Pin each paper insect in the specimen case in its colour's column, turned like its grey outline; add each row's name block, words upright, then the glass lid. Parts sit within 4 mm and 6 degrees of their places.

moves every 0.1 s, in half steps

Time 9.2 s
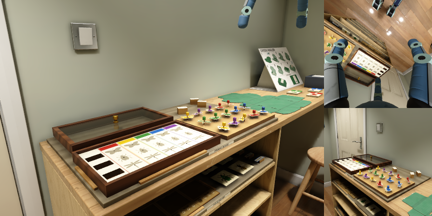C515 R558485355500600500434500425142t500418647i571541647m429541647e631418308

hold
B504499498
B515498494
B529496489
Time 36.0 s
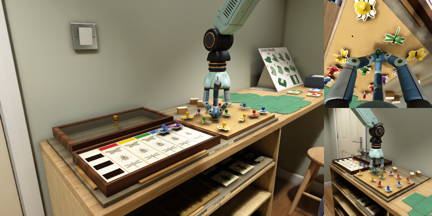C515 R546555442500600500425500566005t500489646i509505646m491506646e577434385

hold
hold
R500492500
R500480500
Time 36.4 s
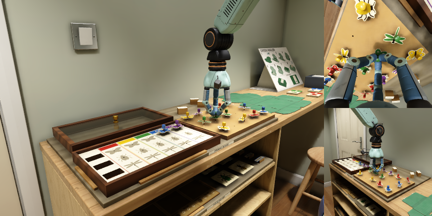C515 R546554442500600500425500566005t500489646i509505646m491506646e577434385

R499464499
R493452495
R481452488
R466458477500498500500
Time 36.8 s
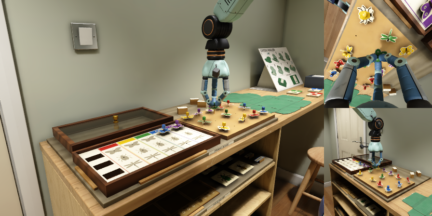C515 R543544440500600500425500566005t500489646i509505646m491506646e579431380

R445474463
R429486451500496500500
R418494445499494499500
R414498440499494501500
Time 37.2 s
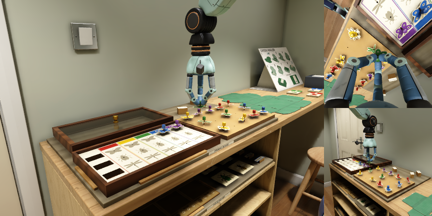C515 R528541429501600500423500563005t500489646i509505646m491506646e576430376

R413502439499494501500
R413500439499494501500
R410500438499494501500
R411500440499494501500
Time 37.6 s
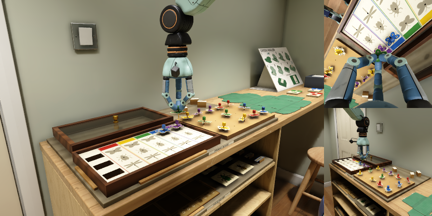C515 R510541417500600500420500560005t500489646i509505646m491506646e569432373

R414500440500494500500
R417502443500494500500
R429510451t500513493m517488488
R444518462500496503500
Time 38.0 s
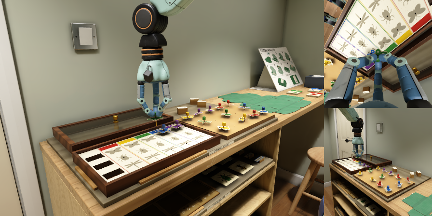C515 R492542403501600500418501557005t500489646i509505646m491505646e560436371

R465524475
R481526488
R492520494
R497510497
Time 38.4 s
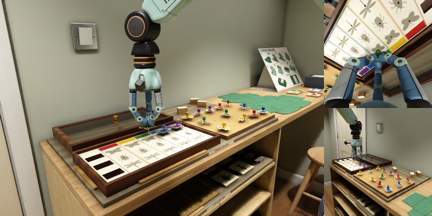C515 R487547401500600500417500556005t500489646i509505646m491505646e555438371

hold
hold
hold
R501508501501504499500
R500514500501506499500
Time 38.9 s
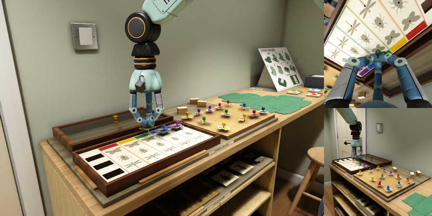C515 R488548401500600501418500557005t500489646i509505646m491505646e555439371

R499514499503506500500
R500512500
R500510500500500500500
R500508500
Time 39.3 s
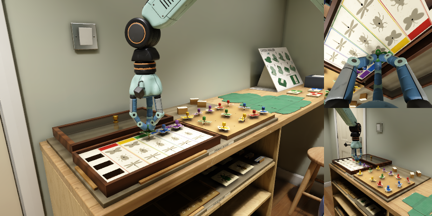C515 R487551400500600502419499559005t500489646i509505646m491505646e554440371

R500504500
hold
hold
R500506503
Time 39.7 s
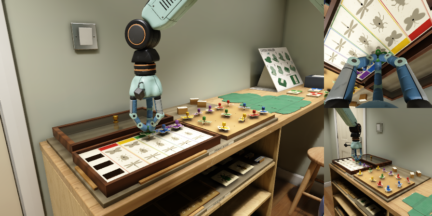C515 R487551401500600502419499559005t500489646i509505646m491505646e554440371

R500512503
R500514503
R501512501
hold
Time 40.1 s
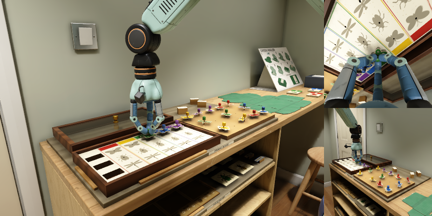C515 R488554401500600501419499559005t500489646i508505646m491505646e553441372

R500502500t500510495i486492491m513491492
Rt500504498i495497497m505497497
Rt500499500i501501500m499501500
Rt500497500i503502500m497502500
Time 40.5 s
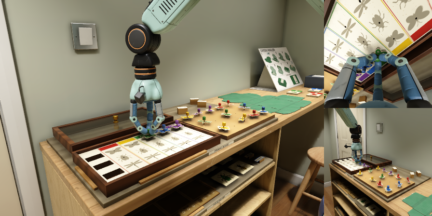C515 R488554401500600501419499559009t500487646i510506646m490506647e553441372

Rt500496500i503502500m497502500
hold
Rt500499500i502501500m498501500
Ri502501500m498501500
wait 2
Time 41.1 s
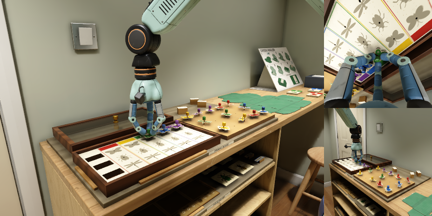C515 R488554401500600502419499559016t500484646i513508646m486508647e552441372

R500492500t500499500
R501482501t500495500i505502500m496502500
R504474504500502500500
R508470512500504500500
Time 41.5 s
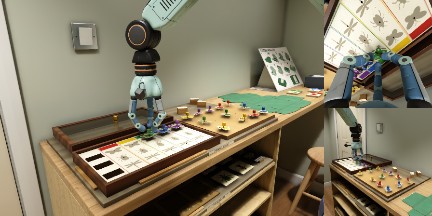C515 R488551401500600502420499559023t500480646i517509646m484510647e554440372

R520474528500510500500
R533486546500516500500
R545496562500522500500
R554500572500526500500
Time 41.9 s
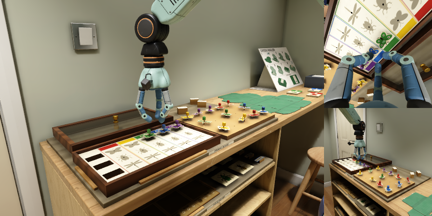C515 R495547411500600501427499568026t500479646i518510646m482510647e558438374

R559502578499528499500
R559502581499528499500
R559504581500530500500
R561504583500530500500
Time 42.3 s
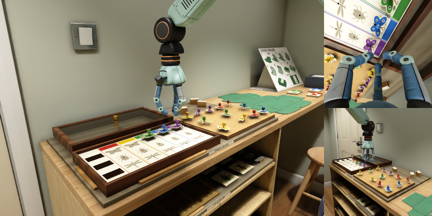C515 R508548428500600500443500582026t500479646i518510646m482510647e563438381

R558502577500528500500
R551502569500526500500
R541502555500520500500
R528502537500514500500
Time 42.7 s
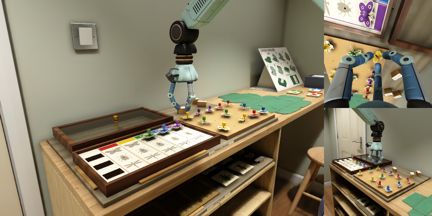C515 R519548444500600499460501592026t500479646i518510646m482510647e567440387

R515500519501508499500
R507500510
hold
hold
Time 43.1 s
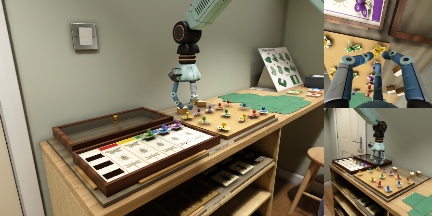C515 R521548447500600500463500593026t500479646i518510646m482510647e567441389

hold
R499506499
R500516497
R501522499
R501524499
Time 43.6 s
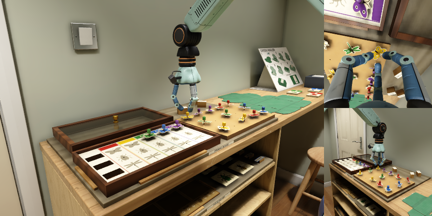C515 R521551446500600500463500593026t500479646i518510646m482510647e566441389

R501524499
R500518500
R500508500
hold
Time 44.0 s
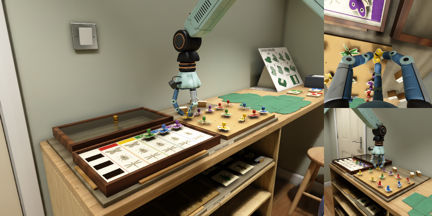C515 R521555446500600500463500593026t500479646i518510646m482510647e565443390

Rt500504500i496498500m504497500
hold
Rt500504500m505497500
Rt500504500i496498500m505498500
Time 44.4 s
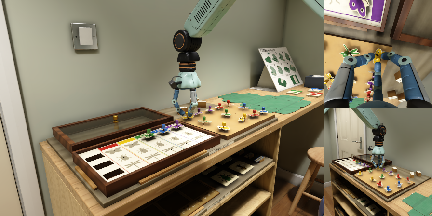C515 R521555446500600500463500593019t500483646i515509646m485508647e566443390

Rt500504500i496498500m505498500
Rt500504500i496498500m505497500
Rt500504500i496498500m505497499
Rt500504500i496498500m505497499
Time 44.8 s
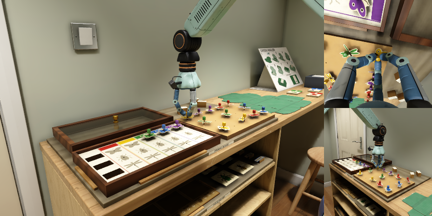C515 R521555446500600500463500593009t500487647i512507647m490506647e566443390

Rt500503498i496497497m505497497
Rt500508495i489493492m512493492
Rt500513492i482490488m518489487
Rt500514492i482490488
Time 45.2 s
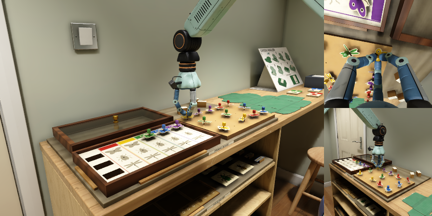C515 R521555446500600500463500593006t500489646i510506646m492504646e566443390

hold
Ri483490489
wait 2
R500492500
R499480499
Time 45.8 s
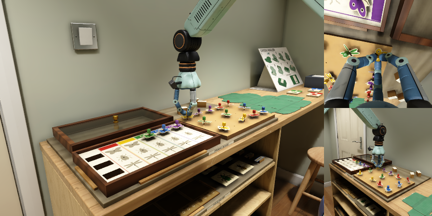C515 R521554446500600500463500593005t500489646i510506646m492504646e566442390

R499464499
R496452496
R485452484500496500500
R475458469500492500500
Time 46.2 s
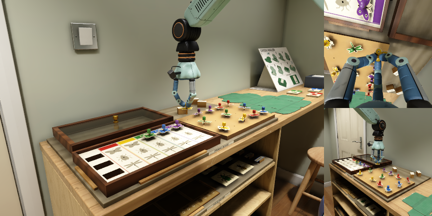C515 R520546445500600500463500593005t500489646i510506646m492504646e568439386

R460474450500486500500
R445486436500480500500
R438494424500476500500
R434498420499474501500
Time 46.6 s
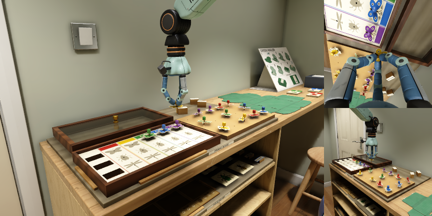C515 R509541431500600501450500586005t500489646i510506646m492504646e565436380

R432500418499472501500
R432500418499472501500
R434500420500474500500
R434500417500474500500
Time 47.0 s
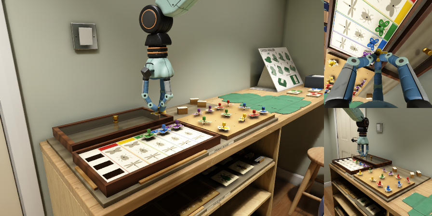C515 R494541413500600501433500574005t500489646i510506646m492504646e560437374

R435500419499474501500
R436502423497474500500
R444510435499478501500
R457518450499484501500
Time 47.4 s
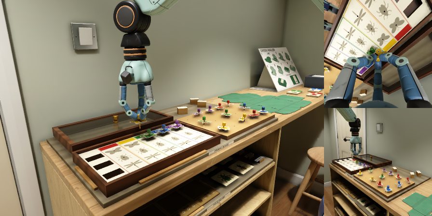C515 R480542396500600500420500560005t500489646i510506646m492504646e553439369

R473524467
R487526482500496500500
R493518493
R497510497
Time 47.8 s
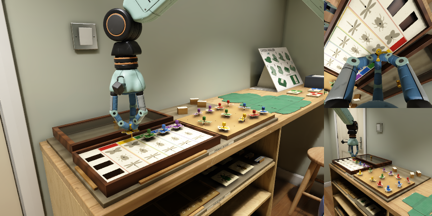C515 R476546391500600500418500557005t500489646i510506646m492504646e549442368

R500504500
hold
Ri483489489m517491489
hold
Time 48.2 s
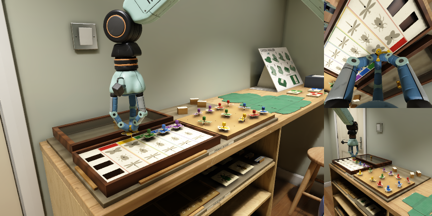C515 R476547391500600500418500557005t500489646i510506646m492505646e549442368

hold
R501508501497498503500
R503514503494496503500
R503516503
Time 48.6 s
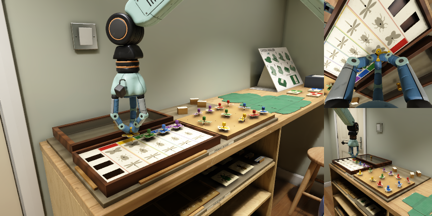C515 R477549391499600498417500555005t500489646i510505646m492505646e549443369

R501514501499498501500
R500512500
R500508500499500501500
hold
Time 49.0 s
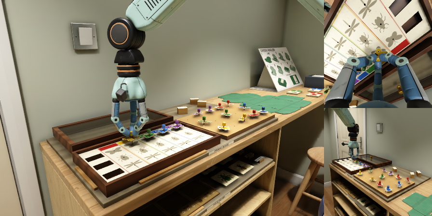C515 R477551392498600497416500555005t500489646i510506646m492505646e548443369

R501502501
hold
R500500500
hold
R500504500
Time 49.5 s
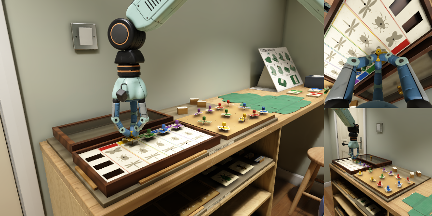C515 R477551392498600497416500555005t500489646i510506646m492505646e548443370

R500510503
R500514503
R500512503
R500508500
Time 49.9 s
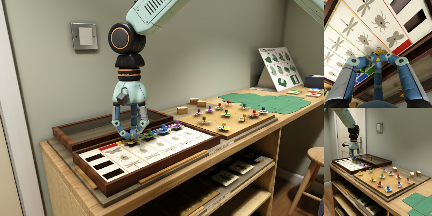C515 R477554392498600497416501555005t500489646i510505646m492505646e547444370

Rt500510495i487492492m512493492
Rt500503499i495497498m504498498
Rt500499500i501500500m499500500
Rt500497500i503502500m497502500
hold
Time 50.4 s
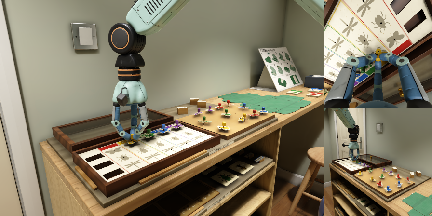C515 R477554392498600497416500555008t500487646i512506646m491505646e547444370

Rt500498500
Rt500499500m497502500
Rt500499500m497502500
hold
Rt500499501i501501501
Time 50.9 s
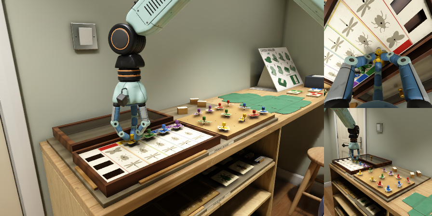C515 R477554392498600497416500555016t500484646i514508646m487508646e547445370

hold
R500498500
R500490500m499500500
R501480501t500495500i504502500m495502501
R507472505
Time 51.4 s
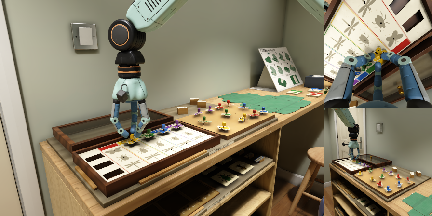C515 R477551392498600497416500555021t500482647i516509647m484509647e548444370

R516470509500502500500
R537476518500506500500m499501500
R558488529501508499500
R574496538501512499500
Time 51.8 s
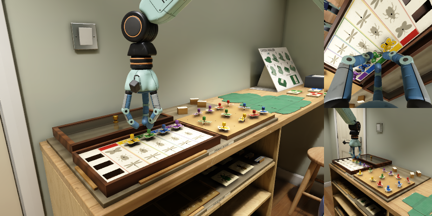C515 R485547396498600497418500558026t500479647i518510647m482510647e554439370

R585500544500514500500
R594500548500514500500
R598500549500514497500
R595500549500514497500
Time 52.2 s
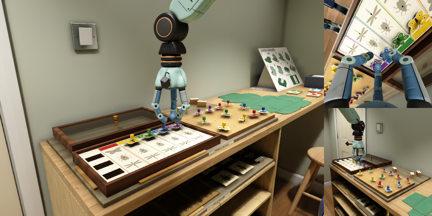C515 R507547408498600497426500567026t500479647i518510647m482510647e566433372

R595502549501514499500
R597502548501514499500
R595502549501516499500
R595500549500516497500
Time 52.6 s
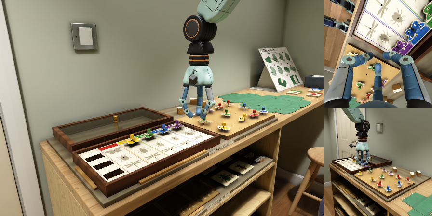C515 R528548419498600498434500575026t500479647i518510647m482510647e575429373

R595502549500514497500
R595502549503514497500
R596502551503514497500
R595502549500514497500
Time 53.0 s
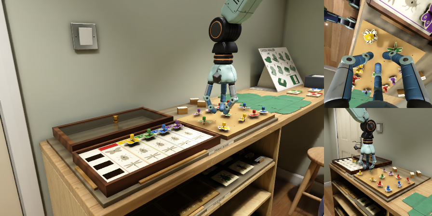C515 R549548430498600499442500582026t500479647i518510647m482510647e582427374

R592500549500514497500
R596502551501516499500
R595502549501516499500
R590502546500514497500
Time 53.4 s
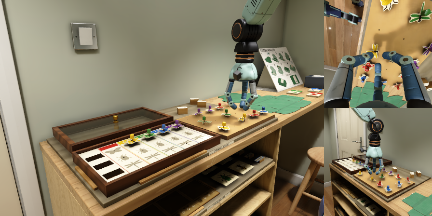C515 R570548441498600499452500588026t500479647i518510647m482510647e587428378

R581502543502512496500
R563500535503510497500
R544500522501506499500
R525500513
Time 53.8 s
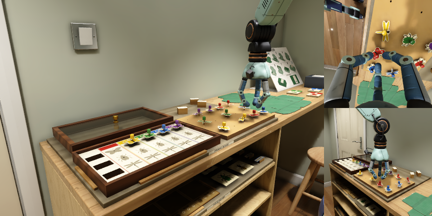C515 R583548448499600500458500591026t500479647i518510647m482510647e591429382

R512500508
hold
R500500500500502500500
hold
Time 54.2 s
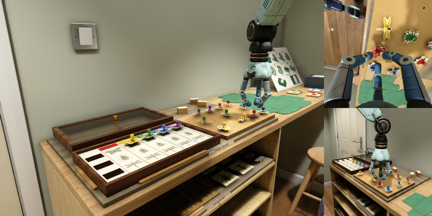C515 R584548448499600500459500591026t500479647i518510647m482510647e591429383

hold
R500508500
R500516500
R500522500
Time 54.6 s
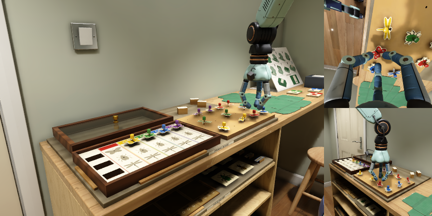C515 R584550448499600500459500591026t500479647i518510647m482510647e591429384

R500524500501500499500
R500522500
R500518500
hold
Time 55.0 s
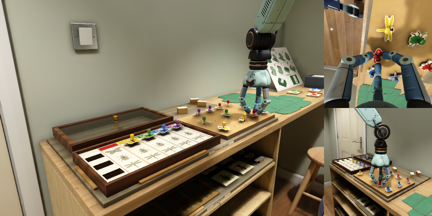C515 R584555448500600500459500591026t500479647i518510647m482510647e590431386

hold
Rt500505500i495498500m505497500
hold
Rt500506500i495497500m505497500
